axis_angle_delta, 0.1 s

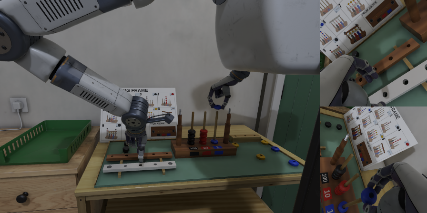R 453 -58 229, 0 0 -100, 71 71 0, 25, tips 16 26 124, 24 68 125, 6 65 125, -10 43 56, -22 42 51. L 328 287 77, 0 0 -100, -100 0 0, 46, tips 15 -16 124, 24 -77 125, 7 -77 125, -10 -40 66, -22 -39 60. Base. Camera -254 295 411, 96 -13 -25, -13 -99 2

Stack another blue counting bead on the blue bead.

right position: 0.2 -0.2 -1.0; gripper: 1.1; thumb: 0.1 1.3 -0.3; index: -0.1 -0.7 -0.2; middle: 0.1 -0.6 -0.2; ring: 0.0 0.0 0.0; little: 0.0 0.0 0.0
left position: 0.0 0.0 0.0; gripper: 4.6; thumb: 0.0 0.0 0.0; index: 0.0 -0.1 0.0; middle: 0.0 0.0 0.0; ring: 0.0 0.0 0.0; little: 0.0 0.0 0.0
